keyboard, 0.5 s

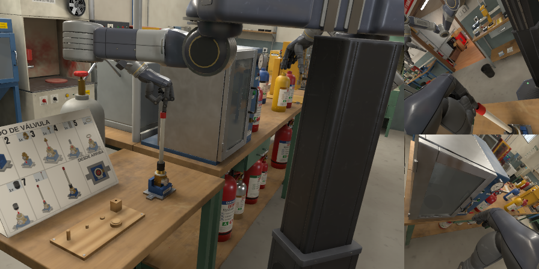R 367 142 1316, 0 100 0, -36 0 93, 96, tips 15 -12 123, 21 106 124, 4 106 125, -13 107 122, -28 104 102. L -108 279 1076, 21 98 -1, -98 21 5, 0, tips 21 -44 81, 17 -48 124, 6 -43 75, -10 -40 66, -22 -38 60. Base. Camera 596, 2 32 95, 100 -8 0

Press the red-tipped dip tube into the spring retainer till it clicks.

R> d1 L> d1 f14
